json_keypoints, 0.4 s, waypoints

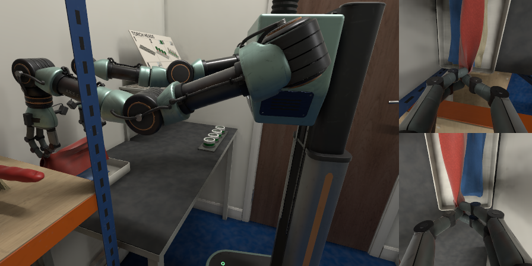R 677 -32 934, 4 -1 -100, 98 -20 4, 0, tips 0 -13 143, 12 -2 143, -12 -4 144. L 705 159 930, 14 -3 -99, -97 19 -14, 0, tips 0 2 143, 12 -4 148, -12 -8 142. Base. Camera 190 672 1216, 11 -93 -34, -99 -13 3
{"right": {"points": [672.8, -30.9, 1053.5, 667.3, -30.4, 933.3, 686.9, -34.3, 934.0], "thumb": [0.0, -12.6, 142.7], "index": [11.5, -2.4, 143.0], "middle": [-11.5, -4.3, 144.3]}, "left": {"points": [688.3, 163.0, 1048.8, 695.3, 160.8, 928.6, 714.7, 156.9, 931.4], "thumb": [0.0, 2.4, 142.5], "index": [11.5, -3.6, 147.7], "middle": [-11.5, -8.3, 142.1]}, "base": [0.0, 0.0, 0.000]}

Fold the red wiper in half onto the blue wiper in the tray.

{"right": {"points": [678.0, -35.5, 1051.5, 678.6, -34.8, 931.1, 698.1, -38.8, 932.8], "thumb": [0.0, 9.5, 130.8], "index": [11.5, -17.7, 134.0], "middle": [-11.5, -22.1, 133.1]}, "left": {"points": [696.9, 159.9, 1045.4, 708.0, 157.1, 925.5, 727.3, 153.3, 929.0], "thumb": [0.0, -19.2, 128.4], "index": [11.5, 22.8, 132.6], "middle": [-11.5, 0.8, 138.1]}, "base": [-0.1, 0.0, 0.000]}
